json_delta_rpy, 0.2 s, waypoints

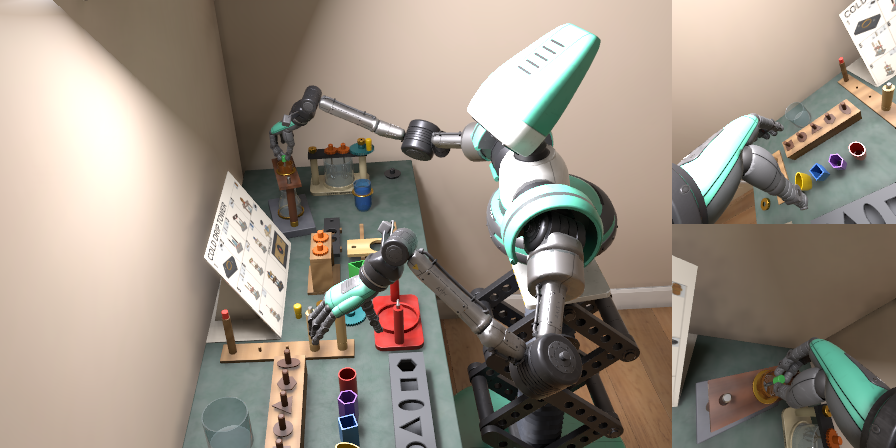R 657 -513 231, 1 0 -100, 86 -51 1, 6, tips 15 37 124, 24 58 125, 6 56 125, -10 43 56, -22 42 51. L 471 371 309, 0 0 -100, -100 0 0, 96, tips 15 12 123, 21 -106 124, 4 -106 125, -12 -107 122, -28 -104 102. Base. Camera 420 1413 1226, 4 -84 -54, -100 0 -8

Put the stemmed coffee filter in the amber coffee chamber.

{"right": {"position": {"x": -0.7, "y": 0.3, "z": -6.4}, "grip": 0.00, "thumb": {"thumb_x": 0.6, "thumb_y": 7.8, "thumb_z": -2.2}, "index": {"index_x": -1.1, "index_y": -5.3, "index_z": -1.3}, "middle": {"middle_x": 0.0, "middle_y": -3.2, "middle_z": -1.5}, "ring": {"ring_x": -0.1, "ring_y": 0.2, "ring_z": -0.3}, "little": {"little_x": 0.4, "little_y": 0.0, "little_z": 0.0}}, "left": {"position": {"x": -0.3, "y": 0.1, "z": 0.1}}}
